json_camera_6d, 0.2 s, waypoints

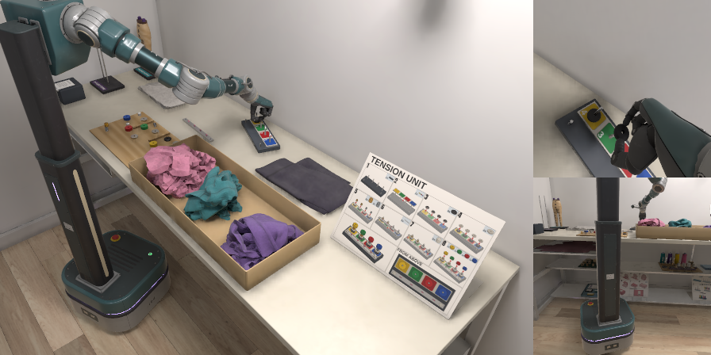R -24 -248 1923, 0 80 59, 79 -36 49, 15, tips 17 27 107, 17 68 107, 6 45 63, -10 43 56, -22 41 51. Base. Camera 1827, 0 -80 -60
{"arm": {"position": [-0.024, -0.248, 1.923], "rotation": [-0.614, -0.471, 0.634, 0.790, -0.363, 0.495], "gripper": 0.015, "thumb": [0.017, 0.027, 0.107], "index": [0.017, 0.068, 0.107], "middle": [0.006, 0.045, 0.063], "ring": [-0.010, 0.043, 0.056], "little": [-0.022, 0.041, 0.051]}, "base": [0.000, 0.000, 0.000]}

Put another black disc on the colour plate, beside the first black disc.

{"arm": {"position": [-0.025, -0.243, 1.927], "rotation": [-0.614, -0.471, 0.634, 0.789, -0.364, 0.495], "gripper": 0.000, "thumb": [0.017, 0.036, 0.103], "index": [0.018, 0.059, 0.104], "middle": [0.006, 0.045, 0.063], "ring": [-0.010, 0.043, 0.056], "little": [-0.021, 0.041, 0.052]}, "base": [0.000, 0.000, 0.000]}
